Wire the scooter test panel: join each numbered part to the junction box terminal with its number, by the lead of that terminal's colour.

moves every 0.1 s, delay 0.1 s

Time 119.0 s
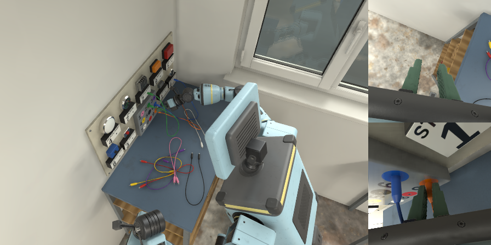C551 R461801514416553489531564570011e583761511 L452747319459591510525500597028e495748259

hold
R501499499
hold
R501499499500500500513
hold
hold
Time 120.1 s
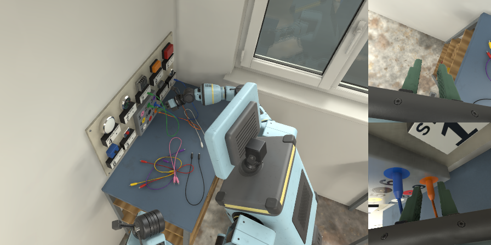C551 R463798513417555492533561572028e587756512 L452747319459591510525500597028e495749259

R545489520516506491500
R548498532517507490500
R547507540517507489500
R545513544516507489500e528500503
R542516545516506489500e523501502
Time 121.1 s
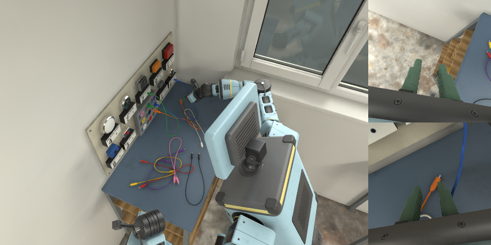C551 R501808547443571542561502580028e607752515 L452747318459590510525500597028e495749259

hold
hold
hold
R498501501499507500500
R497502502499515500500
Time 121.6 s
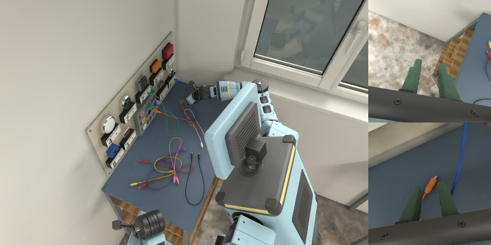C551 R500809548446571545564500577028e605752515 L453747319459590510525500597028e495749259

R495503502500522500500
R495504504500527500500
R494506504499530499500e460499494
R495508504499529499500e457498491 Le500500500
R496511503499524500500
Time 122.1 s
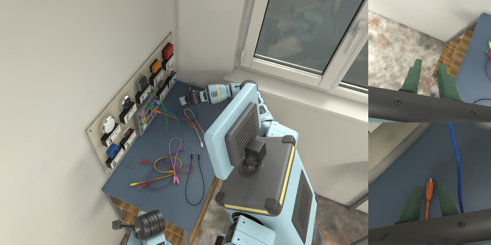C551 R498812550474572564592500538028e587752512 L452747319459591510525500597028e495749259

R497514502500517501500
R499515501500509500500
R499508501500503500472
R500504501
hold
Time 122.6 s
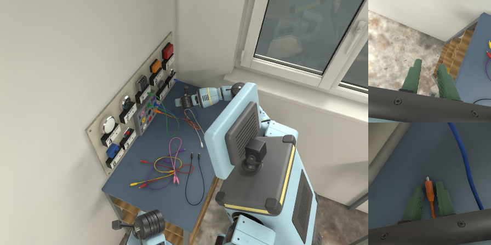C551 R497817551484572568598500522012e579755510 L452747318459591510525500597028e495749259

hold
hold
hold
R501490494500496500500
R502478488500493500500
R500463485500489500500e518483505
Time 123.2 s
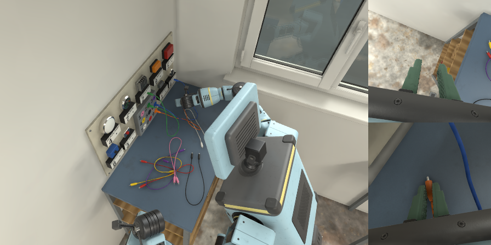C551 R497813548481572567596500528011e582753511 L452747319459591510525500597028e495749259

R497454482500486500500e519481505
R494448482500484500500e519480502
R491447484500483500500e515481501
R489446484500482500500e512483500
R488447484501483500500e509485499
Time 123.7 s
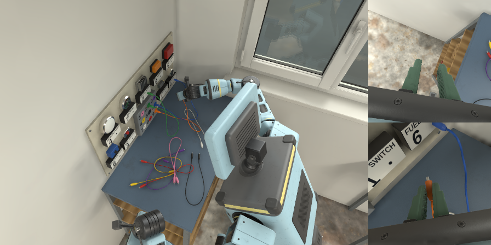C551 R493786539461572558584500555011e591743512 L452747318459591510525500597028e495749259

R488447486501483500500e505485498
R487447486500482500500e503484497
R485447486500481500500e499484496
R484448487501481500500e495485495
R482454489501482501500e491486494
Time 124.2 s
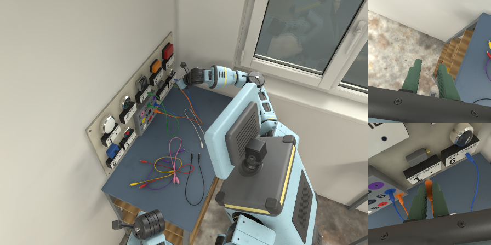C551 R486757531444571542560500580011e592734510 L452747319459590510525500597028e495749259

R480462492500482501500e487489494
R480480499500486500500e484495495
R482497504500491500500e486499496
R489504504501495500500
hold
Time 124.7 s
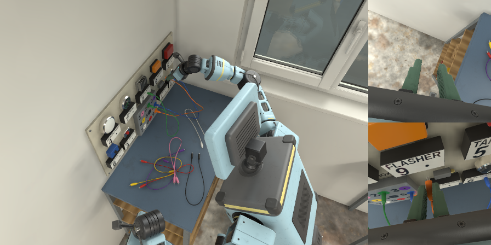C551 R476748530436571529541500591011e585732508 L452747319459591510525500597028e495749259

R500499500
hold
hold
hold
hold
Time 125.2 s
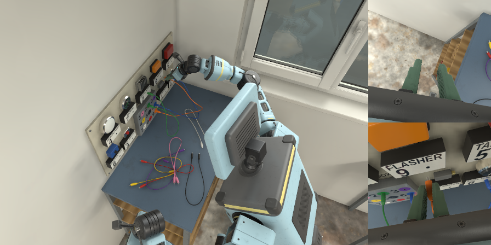C551 R476747530435571529541500591011e585732508 L452747319459591510525500597028e495749259

hold
R497502503499500499500
R494503505
R493503505
R493502505500501499500
